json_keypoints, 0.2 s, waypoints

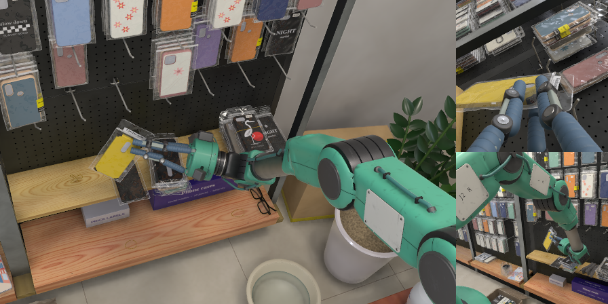R 948 271 269, 40 91 13, -31 0 95, 16. Camera 101 517 1383, 54 -32 -78, -35 -93 15
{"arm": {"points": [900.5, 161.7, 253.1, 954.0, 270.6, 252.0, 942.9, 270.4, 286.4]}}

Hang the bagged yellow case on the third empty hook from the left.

{"arm": {"points": [920.8, 162.4, 277.1, 975.3, 270.6, 273.5, 965.2, 271.5, 305.4]}}
